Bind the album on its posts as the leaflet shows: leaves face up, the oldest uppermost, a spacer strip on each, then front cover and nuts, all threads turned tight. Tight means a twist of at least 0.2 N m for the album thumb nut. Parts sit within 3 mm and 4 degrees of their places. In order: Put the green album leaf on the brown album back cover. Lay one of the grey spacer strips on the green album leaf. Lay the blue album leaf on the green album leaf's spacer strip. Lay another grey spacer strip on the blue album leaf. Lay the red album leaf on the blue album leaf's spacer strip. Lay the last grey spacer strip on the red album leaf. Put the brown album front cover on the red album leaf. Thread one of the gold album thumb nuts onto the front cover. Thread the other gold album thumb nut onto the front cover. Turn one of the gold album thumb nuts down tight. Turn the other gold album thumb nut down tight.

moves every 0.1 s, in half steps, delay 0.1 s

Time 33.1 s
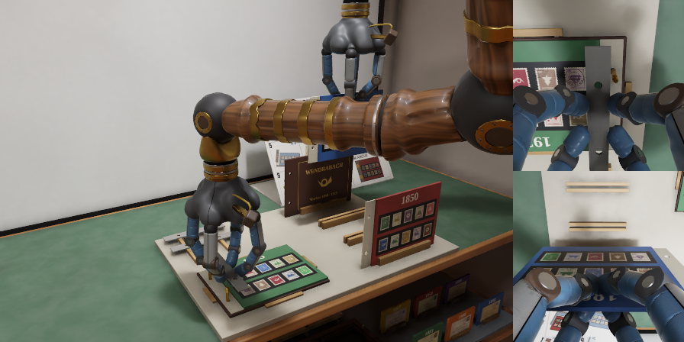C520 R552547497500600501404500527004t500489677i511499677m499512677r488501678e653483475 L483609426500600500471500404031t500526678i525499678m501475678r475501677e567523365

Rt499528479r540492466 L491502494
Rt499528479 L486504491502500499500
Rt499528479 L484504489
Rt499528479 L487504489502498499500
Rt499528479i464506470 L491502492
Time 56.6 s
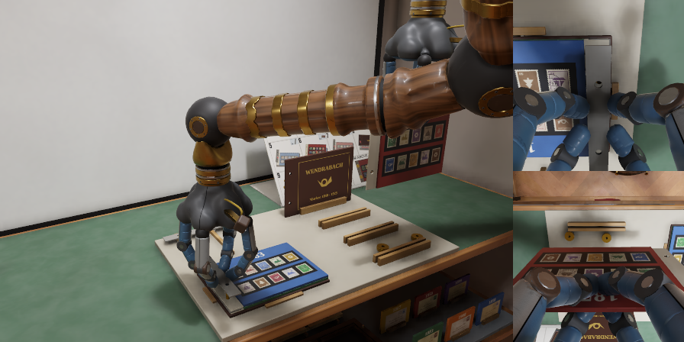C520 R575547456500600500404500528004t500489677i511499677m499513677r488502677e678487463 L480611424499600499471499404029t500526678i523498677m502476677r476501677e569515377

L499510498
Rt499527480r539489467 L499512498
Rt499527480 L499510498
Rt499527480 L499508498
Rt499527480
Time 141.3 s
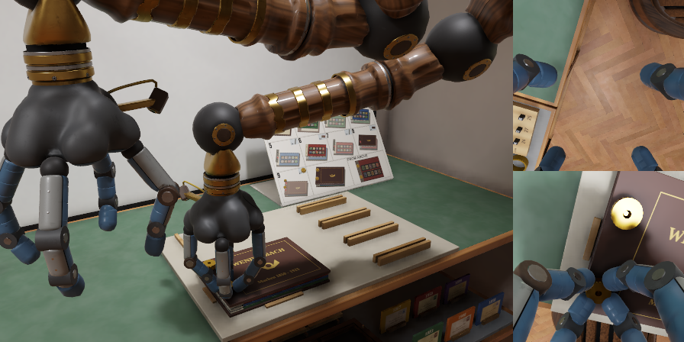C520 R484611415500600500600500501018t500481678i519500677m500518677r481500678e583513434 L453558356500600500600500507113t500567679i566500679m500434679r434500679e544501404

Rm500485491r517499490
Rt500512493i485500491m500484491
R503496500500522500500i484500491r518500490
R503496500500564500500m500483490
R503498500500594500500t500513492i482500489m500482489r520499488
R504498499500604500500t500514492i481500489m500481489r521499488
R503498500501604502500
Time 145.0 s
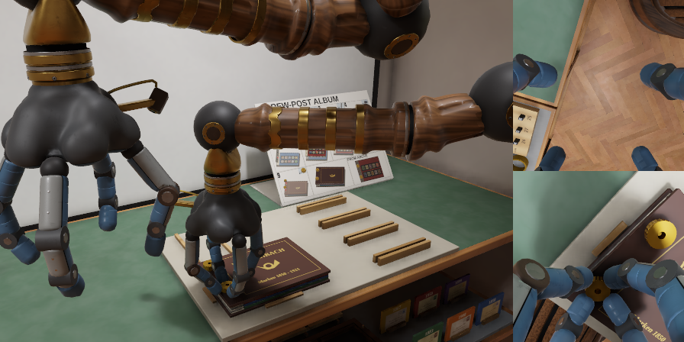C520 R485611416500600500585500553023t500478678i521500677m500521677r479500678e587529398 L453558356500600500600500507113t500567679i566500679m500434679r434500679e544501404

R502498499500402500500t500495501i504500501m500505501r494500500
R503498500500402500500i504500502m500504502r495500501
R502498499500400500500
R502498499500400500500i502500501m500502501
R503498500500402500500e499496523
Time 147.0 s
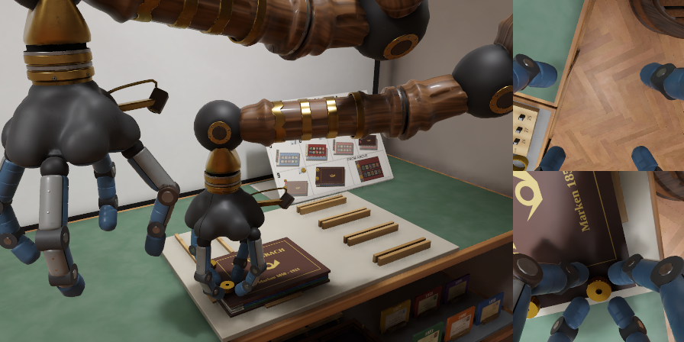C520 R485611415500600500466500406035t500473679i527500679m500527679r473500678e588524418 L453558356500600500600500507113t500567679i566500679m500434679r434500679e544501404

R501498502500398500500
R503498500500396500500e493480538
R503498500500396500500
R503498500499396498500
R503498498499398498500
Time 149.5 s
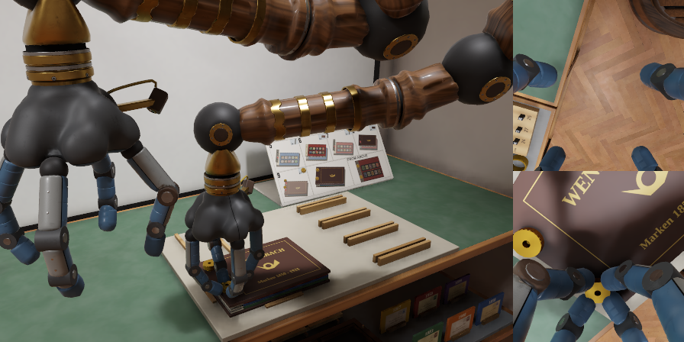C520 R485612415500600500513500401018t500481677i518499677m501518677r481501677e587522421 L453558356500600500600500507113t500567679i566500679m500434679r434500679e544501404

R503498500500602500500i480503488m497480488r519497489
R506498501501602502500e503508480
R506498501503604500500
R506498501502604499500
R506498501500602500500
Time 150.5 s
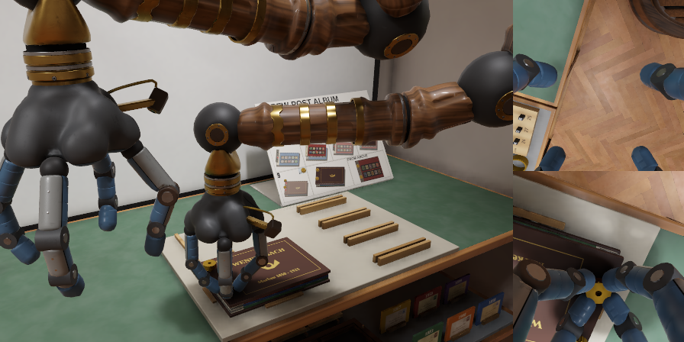C520 R485612415500600500401500514018t500482677i518501678m501519678r481501677e588527408 L453558356500600500600500507113t500567679i566500679m500434679r434500679e544501404

R504498499501598502500
R504498499500598500500
R504498499500598500500
R504498499500598500500
R504498499500600500500
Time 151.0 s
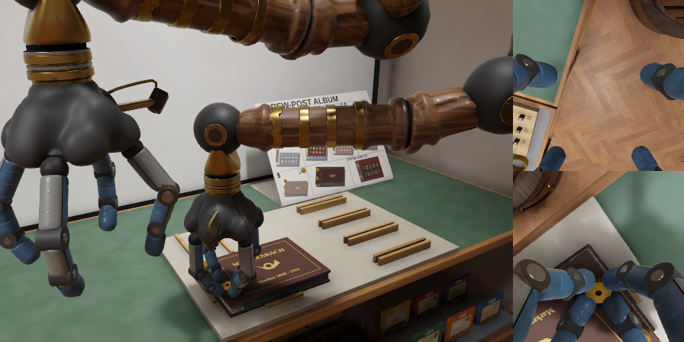C520 R485612415500600500453500589018t500481677i519500678m501518677r481501677e588528403 L453558356500600500600500507113t500567679i566500679m500434679r434500679e544501404

R504498499502600499500
R504498499502598499500
R504498499500598500500i479503487r518497489
R504498499501598502500t500512493i480503488m497481489r517497490e498502494
R503498498501598502500t500506497i490502495m498491496r509499496
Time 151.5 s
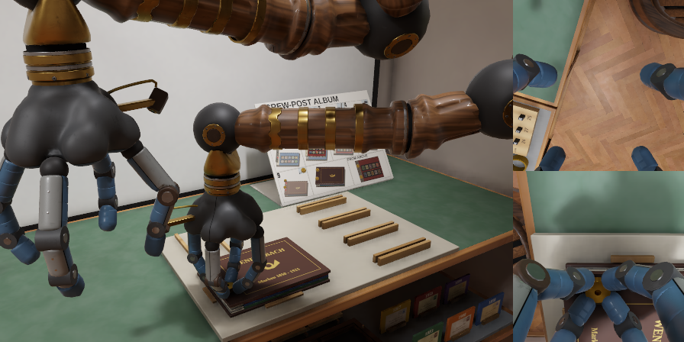C520 R485612416500600500545500589018t500481677i518500678m501518677r481500677e587529399 L453558356500600500600500507113t500567679i566500679m500434679r434500679e544501404

R503498498500600500500t500501500i500500501m500501500r500501500
R503496498500580500500t500499500i501500500r499501500
R503492498502540499500i502501500m500502500r499500500
R502492499500492500500t500498499i502501499m500502500r499500499
R502492499500442500500t500498499i503501499m500504500r497500499
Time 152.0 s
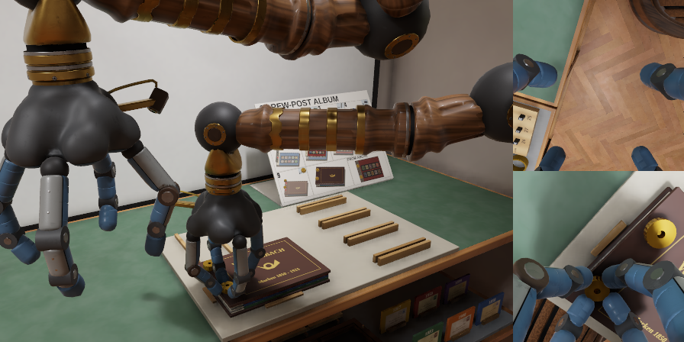C520 R485611416500600500589500545022t500478678i521499678m501520677r479501678e587529397 L453558356500600500600500507113t500567679i566500679m500434679r434500679e544501404

R502496499500412500500t500497499
R502498499500402500500r498500500
R502498499500400500500t500499500i502500500m500502500
R502498499500400500500t500499501i503500501m499503501r498499501
R502498499500400500500i503500501m499503501r497499501
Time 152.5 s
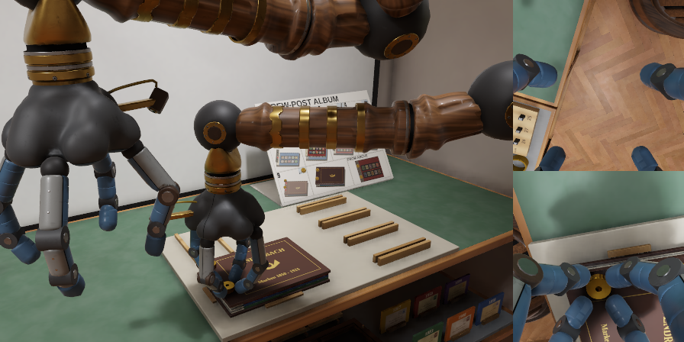C520 R485611415500600501526499597029t500475677i524500678m501523677r476501677e587529400 L453558356500600500600500507113t500567679i566500679m500434679r434500679e544501404

R501498502500402500500t500498501m499503501r497499501
R502498499498402501500r498500501
R502498499499400498500t500499501e498494524
R503498500499400498500r499500501
R503498500500402500500i501500500
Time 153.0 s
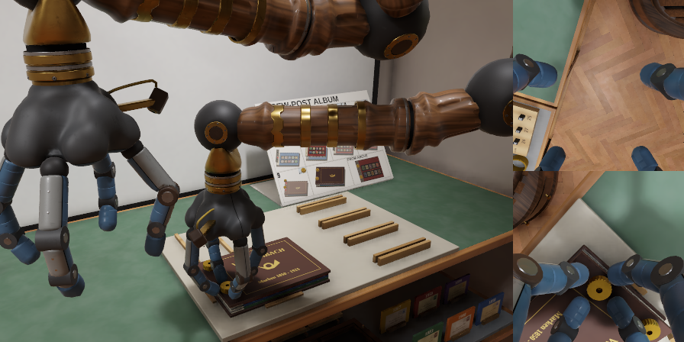C520 R485611415500600501436500577034t500473679i526500678m500526678r473500678e588528405 L453558356500600500600500507113t500567679i566500679m500434679r434500679e544501404

R502498499500402500500
R502498499500402500500
R503498500500402500500
R503498498499402498500
R502498499499402498500
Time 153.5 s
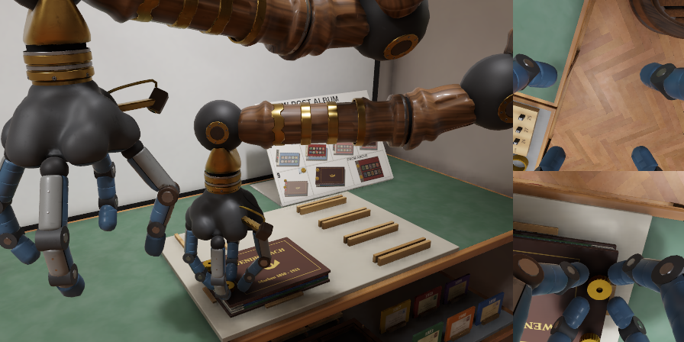C520 R485611415500600501400500494034t500473679i527500678m500527678r473500679e588527409 L453558356500600500600500507113t500567679i566500679m500434679r434500679e544501404

R503498500500400500500e497488530
R503498500500398500500
R503498500499398498500
R502498499499398498500
R503498500498398501500
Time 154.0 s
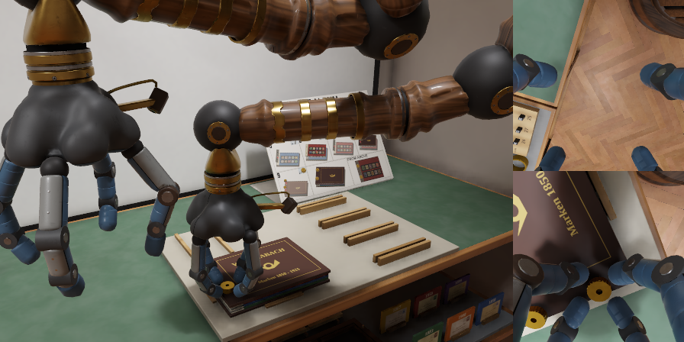C520 R485611416501600501448501414034t500473679i527500678m500527678r473500679e587524417 L453558356500600500600500507113t500567679i566500679m500434679r434500679e544501404

R504498499498396501500
R502496499500396500500
R502498499500396500500
R503498500500396500500
R502498499499398498500e490476537
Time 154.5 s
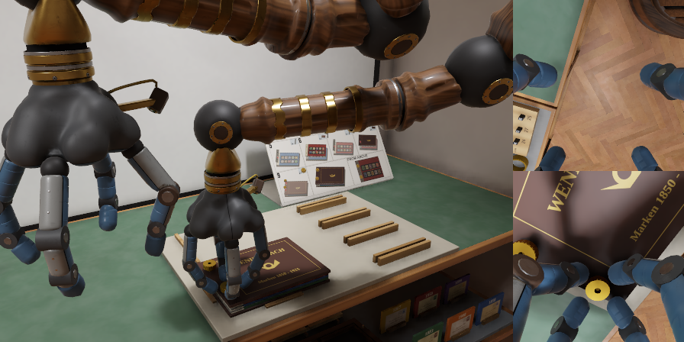C520 R485611416500600501543500410034t500473679i527500678m500527678r473500679e587521424 L453558356500600500600500507113t500567679i566500679m500434679r434500679e544501404

R502498499499398498500
R503498500497396500500t500505500i496500500m500496500r505500500
R503498500498396501500i491500500m500491500
R503500500498410501500t500505500i491500500m500496500r505500500
R502502499500450500500t500505500i495500500m500495500r506500500
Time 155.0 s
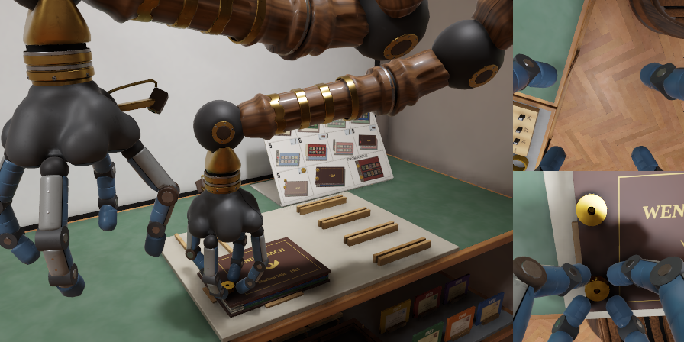C520 R485611415500600501599500486025t500477679i522500679m500522679r476500679e584514433 L453558356500600500600500507113t500567679i566500679m500434679r434500679e544501404

R503502500t500503500i496500500m500496500r506500500
Rt500504497i494500497m500494497r507500496
Rt500510494i485499492m500485492r515500491
Rt500515491i478499486m500479487r522500486
R502500499t500515491r522500486
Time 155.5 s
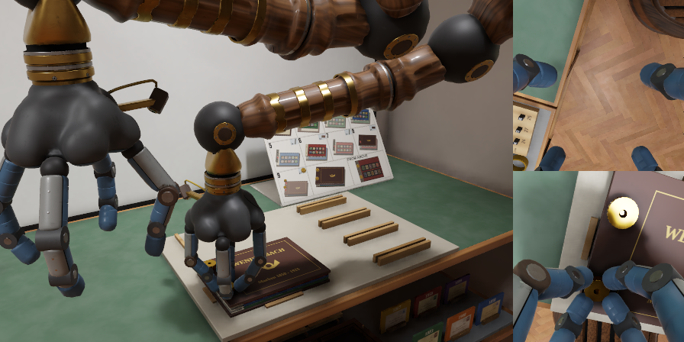C520 R485611416500600501600500499019t500479678i518500678m500518678r479500679e584514433 L453558356500600500600500507113t500567679i566500679m500434679r434500679e544501404

R502500499500514500500t500519488i473499482m500474483r528500482
R502500499500556500500t500522487i470500480m499470480r531499479
R502500499500592500500t500521487i469500479m498470479r532498479
R502500499500604500500m496470479
R503500500501602502500i469503479r530495480
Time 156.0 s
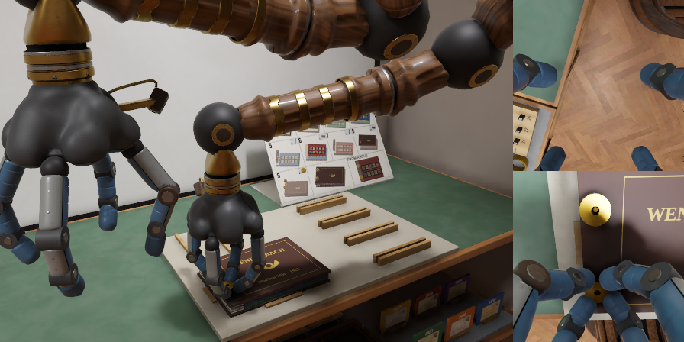C520 R485612415501600500583499444017t500481677i517497678m503517677r481503677e585518428 L453558356500600500600500507113t500567679i566500679m500434679r434500679e544501404

R503500500501602502500
R503500500501602502500i469505479m494471480r530494480
R503500500500602500500
R501500502500602500500m493471480r530493480
R501500502502602499500e497508480
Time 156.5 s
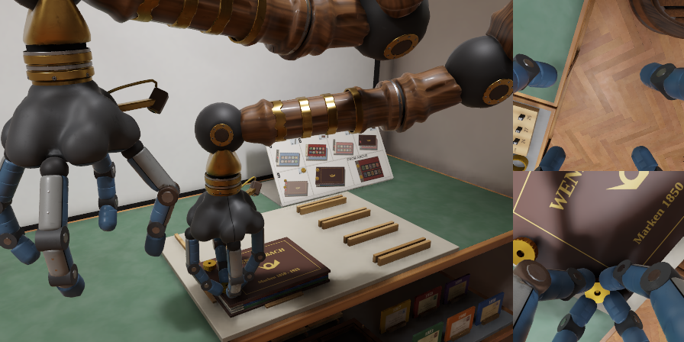C520 R485612415500600499510499401017t500481677i517498677m503518677r481503678e587523419 L453558356500600500600500507113t500567679i566500679m500434679r434500679e544501404

R501500502503604500500
R502500503503604500500i470505479r530492479
R502500503500602500500
R504500502500602500500
R504500502501602502500i469506478m493470479r530492479
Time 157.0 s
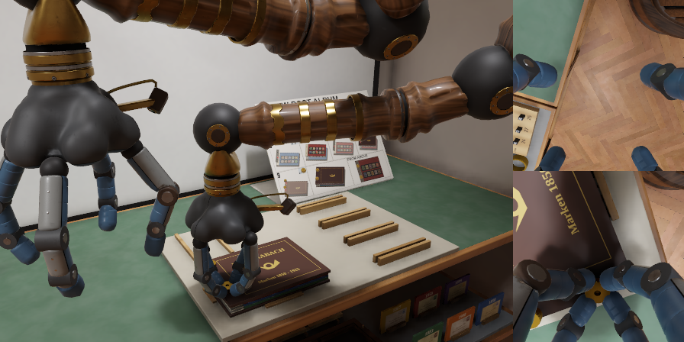C520 R485612415500600499423500436017t500481677i517498677m502518677r481502678e588526412 L453558356500600500600500507113t500567679i566500679m500434679r434500679e544501404

R504500502503602500500
R504500502502600499500
R505500504500598500500
R507500502500598500500
R507500502502598499500t501520488m492470479r530493479
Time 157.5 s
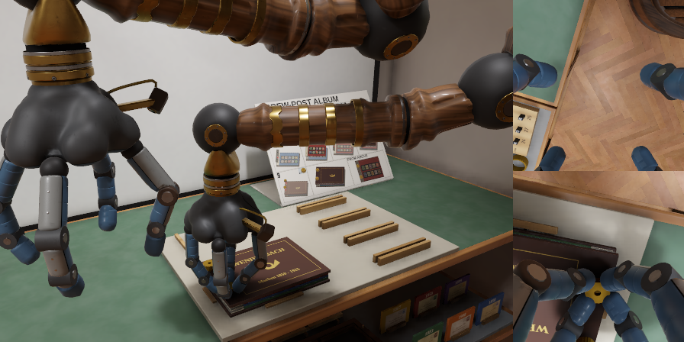C520 R484612415500600500403500526017t500482677i517499677m502518677r481501677e588528407 L453558356500600500600500507113t500567679i566500679m500434679r434500679e544501404

R506500501502598499500
R506500501501598502500
R506500501501598502500e500500493
R506500501500600500500t501520488i469507479r530492480
R506500501500600500500
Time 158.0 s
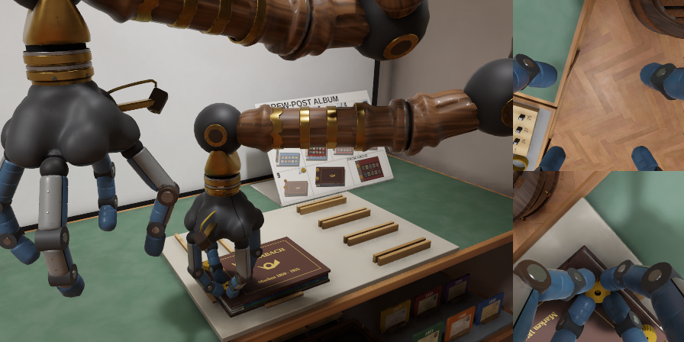C520 R484612416500600500472500596016t500481677i517498677m502517677r481500677e587528403 L453558356500600500600500507113t500567679i566500679m500434679r434500679e544501404

R507500500502598499500
R506500498502598499500t501520488i469509478m491471480r529492480
R504500499500600500500
R504500499500580500500
R504500499500542500500
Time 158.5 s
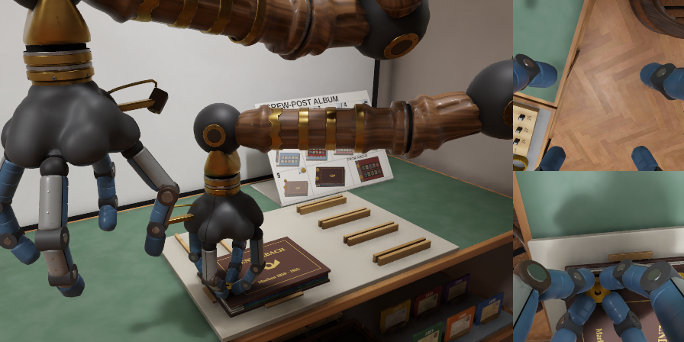C520 R485612416500600500551500586017t500481678i518497678m501517677r482500677e587529399 L453558356500600500600500507113t500567679i566500679m500434679r434500679e544501404

Rt501520487i469511478r529492480
hold
Rt501521487r529491480
R504500499502518499500t501520487
R504500499500556500500t501520487
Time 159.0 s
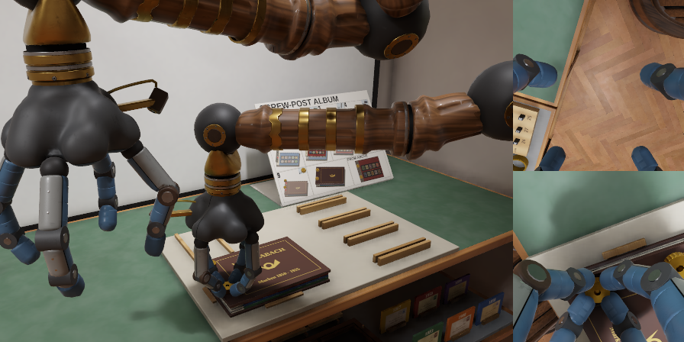C520 R485612416500600500561500579016t500481677i517498678m500517677r482499677e587529399 L453558356500600500600500507113t500567679i566500679m500434679r434500679e544501404

R504500499500572500500t501520487
R503500498500544500500t501520487r529493480
R503500498500514500500t501521487
Rt501521487i469506478
Rt501521487r529494480
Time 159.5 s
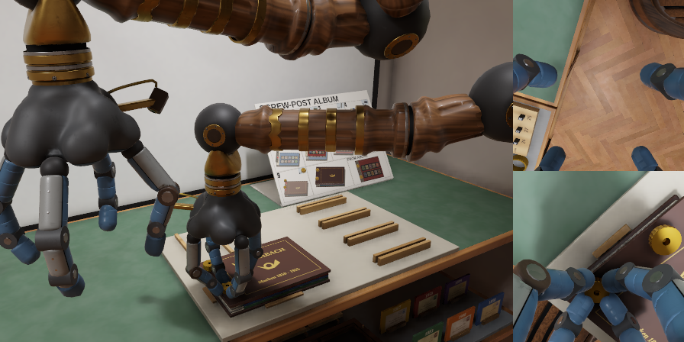C520 R485612416500600500586500552016t500481677i517501677m499517677r481498677e587529397 L453558356500600500600500507113t500567679i566500679m500434679r434500679e544501404

R503498498500512500500t501521487m495472480
R503498498500538500500t501521487i469505478
R503500498500550500500t501521487m495472481
R503500498500532500500t501521487m494472481
Rt501521487
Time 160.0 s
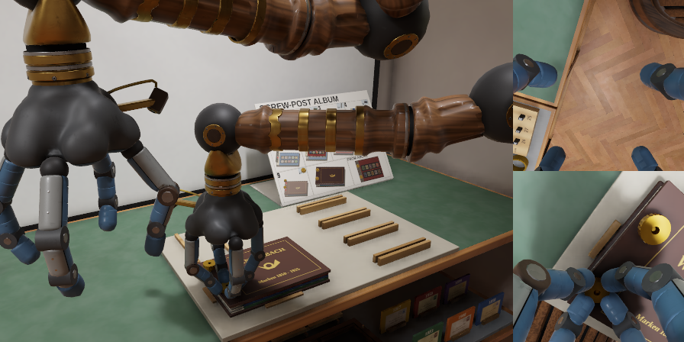C520 R485612416500600500596500528016t500481677i517500678m500517677r481499677e587529396 L453558356500600500600500507113t500567679i566500679m500434679r434500679e544501404

Rt501521487
Rt501521487m493472481
R503498498500512500500t501521487
R503498498500536500500t501521487
R503500498500546500500t501521488
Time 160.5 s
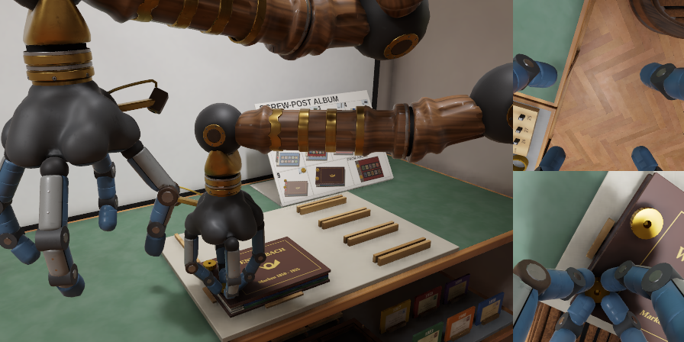C520 R485612416500600500599500517017t500481677i518499678m502517677r481501677e587529396 L453558356500600500600499507113t500567679i566500679m500434679r434500679e544501404

R504500499500530500500t501521487r529491480
R503500500500512500500t502521487i468509477m489472481r528489481
Rt502521487i468510477r528488481
Rt502522486r528487480
R503498498t501513493i480507488m493482490r518492490
Rt500502499i496501499m499497499r503499499
R503496498t500499500i501500500m500501500r499500500
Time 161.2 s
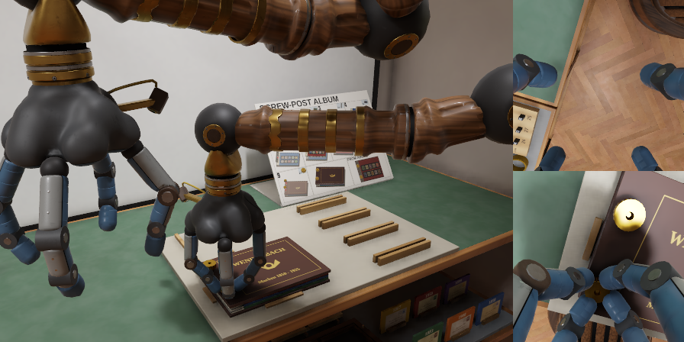C520 R485612416500600500600500505019t500479678i519496678m504518677r481503678e587529395 L453558356500600500600500507113t500567679i566500679m500434679r434500679e544501404

R503492500t500499500i501500500m499501500r499500500
R502488499t500499499i501501499m499502499r498499499
R502478499t500498499i502501499m499502499r498499499
R502472499500490500500t500497499i504501499m500504499r496499499
R500474503500464500500t500497500i506501500m499505501r496499501
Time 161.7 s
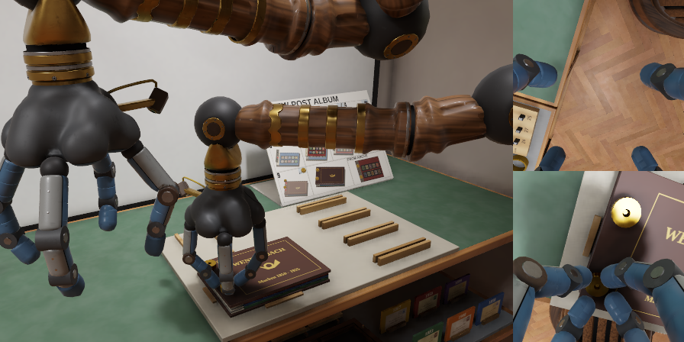C520 R485607416500600500599500511026t500475678i522497677m503521676r477502677e587529395 L453558356500600500600500507113t500567679i566500679m500434679r434500679e544501404

R498480507500438500500t500498501i505502501m498506502r496499501
R497490510500420500500t500498501r497498502
R497498510500410500500i502502501m498503501
R497500510500406500500m499502501
R496498508500404500500
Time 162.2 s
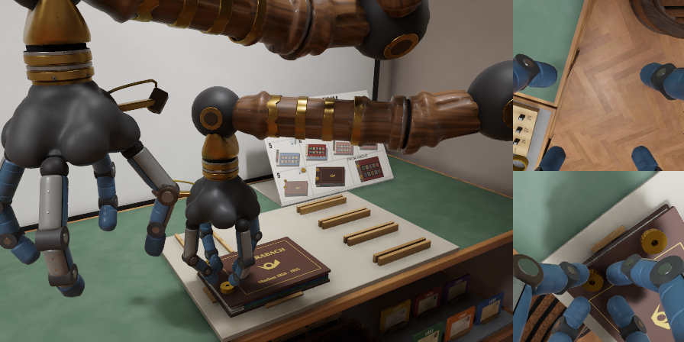C520 R483606418500600500561500579034t500473679i526499678m501526679r473500679e586528399 L453558356500600500600500507113t500567679i566500679m500434679r434500679e544501404

R497498510500404500500e495492526
R497498510500404500500e496492528
R497498510500406500500
R496498508500406500500
R498498507500402500500
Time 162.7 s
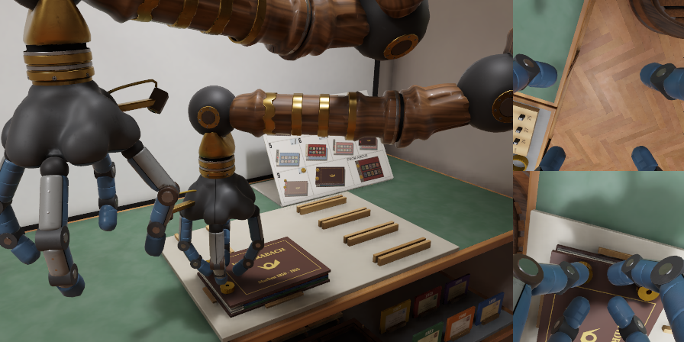C520 R482606420500600501484499599034t500473679i526500678m501527679r473500679e585527405 L453558356500600500600500507113t500567679i566500679m500434679r434500679e544501404

R499498508500400500500
R497498510497400500500
R496498511499400498500
R497498510500400500500
R498500507500400500500
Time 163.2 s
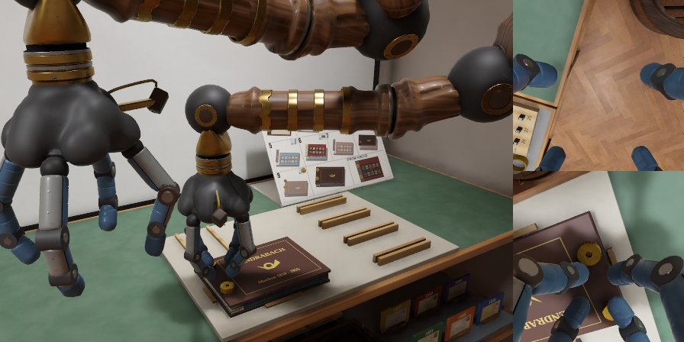C520 R481606423500600500410500543034t500473679i526500678m501527679r473500679e584524411 L453558356500600500600500507113t500567679i566500679m500434679r434500679e544501404

R497498510500400500500i501500500
R497498510500400500500e491484534
R497498510498400501500
R497498512498402501500
R497498510499402498500
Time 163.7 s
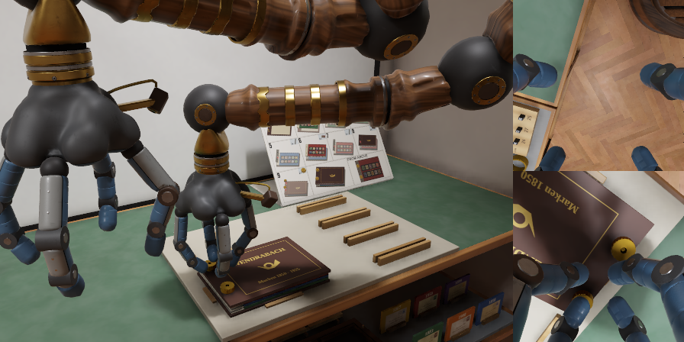C520 R479606426500600500413500451034t500473679i527500678m501527679r473500679e583521418 L453558356500600500600500507113t500567679i566500679m500434679r434500679e544501404

R496498508500400500500
R497498510500400500500
R497498510500400500500
R497498510500400500500
R497498510500400500500
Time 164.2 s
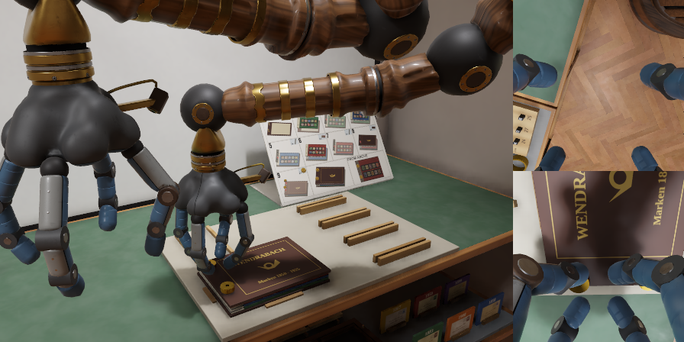C520 R478606429500600500490500401034t500473679i527500678m501527679r473500679e580516426 L453558356500600500600500507113t500567679i566500679m500434679r434500679e544501404

R499498508500400500500e487474532
R497498510498400501500
R496498508498400501500
R499498508500400500500
R497496510500400500500
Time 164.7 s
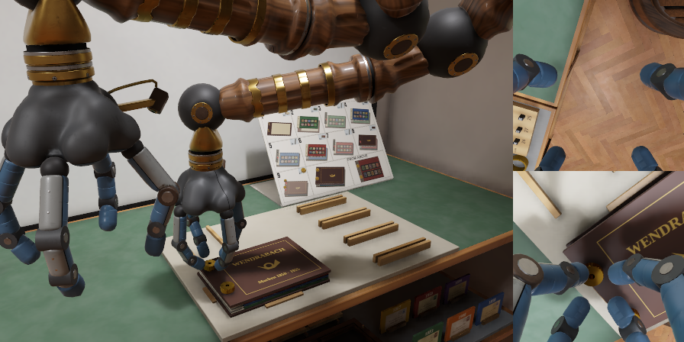C520 R476606432500600501581500442034t500473679i527500678m501527679r473500679e577510433 L453558356500600500600500507113t500567679i566500679m500434679r434500679e544501404

R497498510499402498500
R498498507500420500500
R498498504498442501500
R501498502498468501500
hold
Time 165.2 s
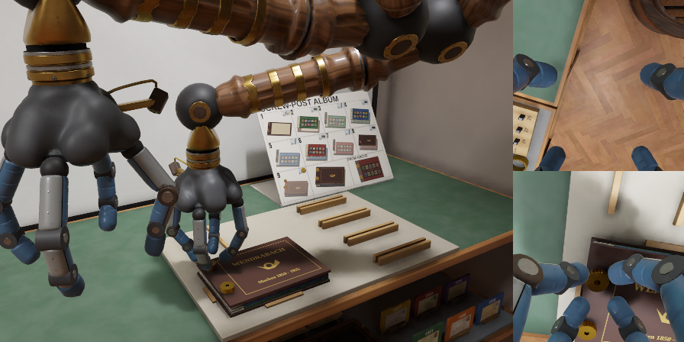C520 R475606433500600500600500494034t500473679i527500678m501527679r473500679e575506437 L453558356500600500600500507113t500567679i566500679m500434679r434500679e544501404

hold
R502502499
R502506499500500500500
R502512499
R502514499t500503500i498500500m499497500r503500500
